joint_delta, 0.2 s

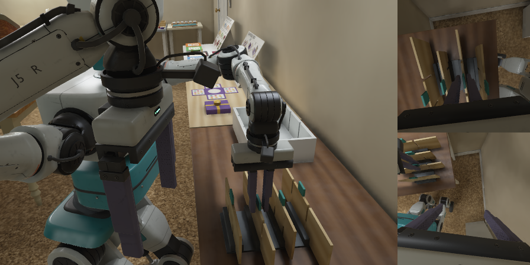R joints -5 113 42 109 126 -112 37, 307 -372 306, 0 0 -100, 0 -100 0, 128. L joints 103 -5 -98 71 106 -85 1, 447 -91 98, 0 0 -100, -96 -29 0, 20. Torso joints 284. Base. Camera 460 -678 592, -23 86 -45, 97 23 -5

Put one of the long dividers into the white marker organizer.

L500500500500500500500480 B500500500
